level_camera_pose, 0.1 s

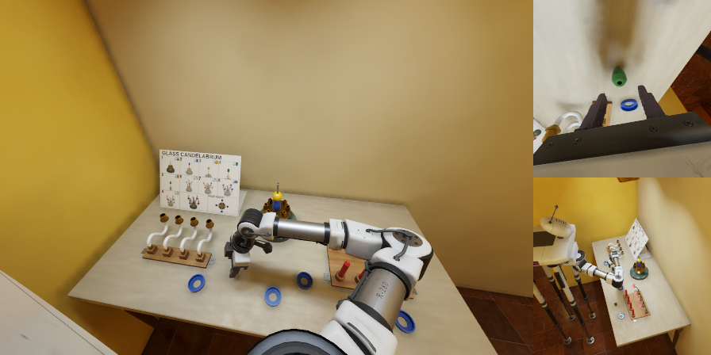R -120 621 299, -34 94 -7, 22 0 -98, 55. Base. Camera 1482, 0 62 79, 100 0 0
R470655325466594493522500402055 B500500500

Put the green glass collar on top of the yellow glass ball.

R470657325466594493522500402055
